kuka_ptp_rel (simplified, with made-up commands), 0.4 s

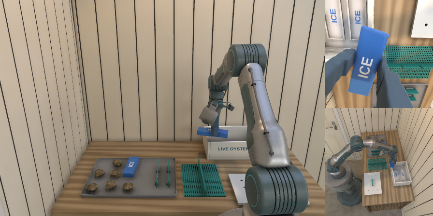R joints -25 40 83 1 60 -71, 591 269 161, -4 0 -100, -99 -10 4, 49. Torso joints 216. Base. Camera -646 42 755, 87 35 -35, 37 -93 -2

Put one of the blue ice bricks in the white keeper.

PTP_REL {A1 8.47, A2 6.20, A3 -10.18, A4 -0.46, A5 4.41, A6 -20.20}
GRIP(39.7)
